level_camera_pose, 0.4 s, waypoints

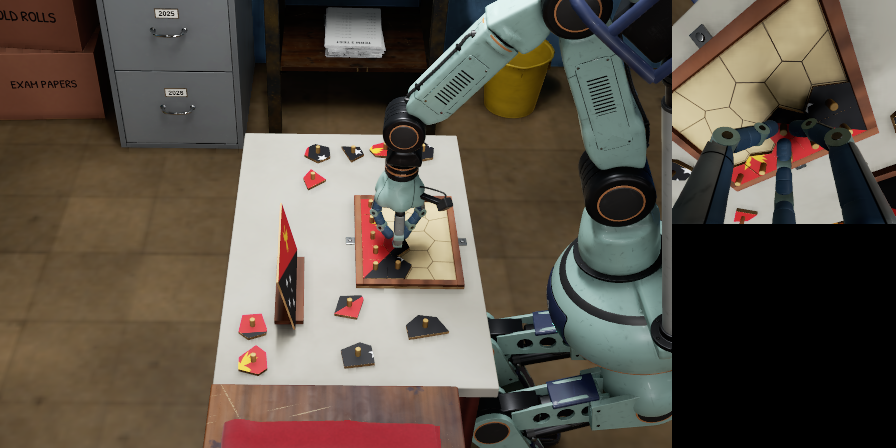R 130 1143 1280, 0 100 0, -88 0 -48, 15, tips 0 -16 146, 13 8 146, -13 8 146. Base. Camera 1178, 1 66 75, 100 -1 0
R532786570500600500412500452015t500500500i500500500m500500500 B500500500

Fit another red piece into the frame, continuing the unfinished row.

R529778562500600500413500450017t500499501i501501501m499501501
